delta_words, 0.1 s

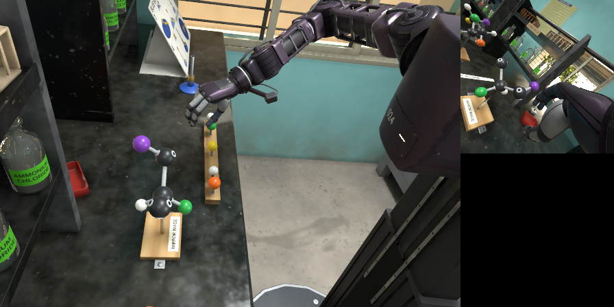R -2 486 645, -38 91 -18, -76 -42 -50, 38, tips 13 14 104, 20 64 106, 6 65 105, -8 35 55, -18 32 50. Base. Camera 727, 9 66 74, 99 -13 0

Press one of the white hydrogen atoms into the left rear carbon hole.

R right 34 down 47 away 21 tipnear 1 tipleft 1 open 1t499500500i500501500m500500500r500499501l500500500
